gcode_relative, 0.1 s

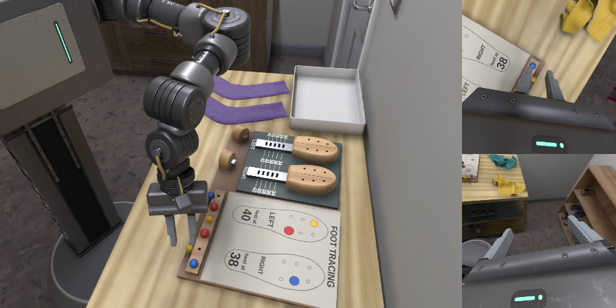R 215 -590 1176, 80 13 -58, 39 -85 34, 110. L 583 -11 935, 24 -26 -94, -71 -70 1, 27. Base. Camera 929 -227 1558, -49 52 -70, 75 66 -3

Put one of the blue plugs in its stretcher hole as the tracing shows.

T2 G91 G1 X3.8 Y-1.2 Z-12.1 A0.3 B0.0 C0.3 S27.4
